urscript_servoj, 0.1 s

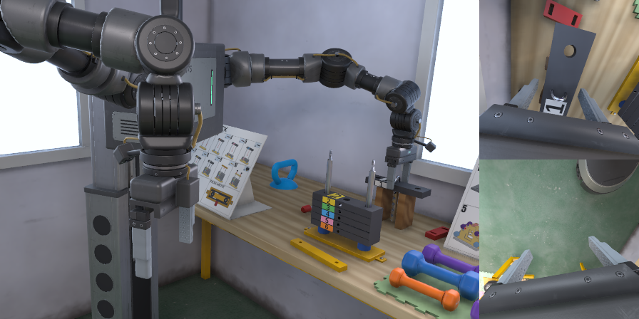R joints -13 109 8 117 -76 14 122, 354 -550 1015, 0 0 -100, 0 100 0, 110. L joints 97 26 -127 52 -66 25 -89, 657 389 898, 0 0 -100, -47 -88 0, 78. Torso joints 743. Base. Camera 657 -1067 1308, -34 91 -25, 93 36 3
servoj([-0.2300, 1.9048, 0.1357, 2.0366, -1.3272, 0.2420, 2.1277]) # right
rq_move(0) # right
servoj([1.6869, 0.4501, -2.2175, 0.8989, -1.1439, 0.4407, -1.5471]) # left
rq_move(74) # left
set_torso([0.743])
set_base([0.000, 0.000, 0.0000])

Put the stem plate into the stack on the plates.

servoj([-0.2308, 1.9054, 0.1363, 2.0369, -1.3269, 0.2421, 2.1284]) # right
servoj([1.6755, 0.4462, -2.2199, 0.8874, -1.1357, 0.4422, -1.5494]) # left
rq_move(167) # left
